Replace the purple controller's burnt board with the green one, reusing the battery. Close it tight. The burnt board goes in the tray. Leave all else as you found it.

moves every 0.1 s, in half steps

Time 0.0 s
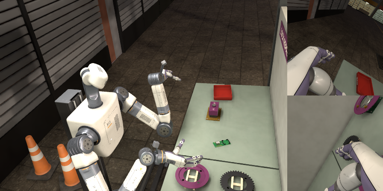C531 R529723488578501563559533426096t515488623i521606624m504606625r487607622l472604602e424771447 L525696631581549533538500408096t515512623i521394624m504394625r487393622l472396602e500754574

hold
R500496500 L500496500
R500488500e500488500 L500488500e500488500
R500474500e498474499 L500476500e497476501
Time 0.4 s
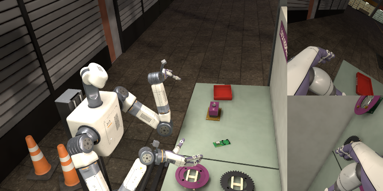C531 R529721488578501563559533426096t515488623i521606624m504606625r487607622l472604602e424770447 L525694631581549533538500408096t515512623i521394624m504394625r487393622l472396602e500753574

R500464500e497462501 L500464500e497464501
R500456500e502458501 L499456502e503456499
R500446500e510454499 L500446500e510446499
R500448500e507456500 L500450500e507448500
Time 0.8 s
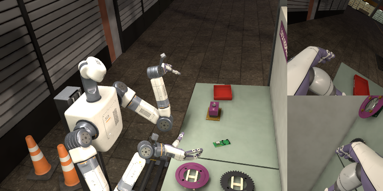C531 R529711488578501563559533426096t515488623i521606624m504606625r487607622l472604602e425761447 L525684631581549533538500408096t515512623i521394624m504394625r487393622l472396602e501743574

R500458500e500458500 L500458500e500456500
R500460500e497458501 L500460500e497460501
R500460500e498458499 L500458500e498458499
R500458500e500458500 L500458500e500458500
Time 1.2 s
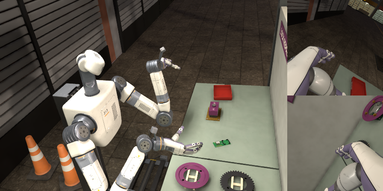C531 R529702488578501563559533426096t515488623i521606624m504606625r487607622l472604602e425752447 L525675631581549533538500408096t515512623i521394624m504394625r487393622l472396602e501734574

R500460500e500460500 L500458500e500458500
R500458500e500458500 L500458500e500458500
R500458500e500458500 L500460500e500460500
R500460500e498460499 L500460500e497462501
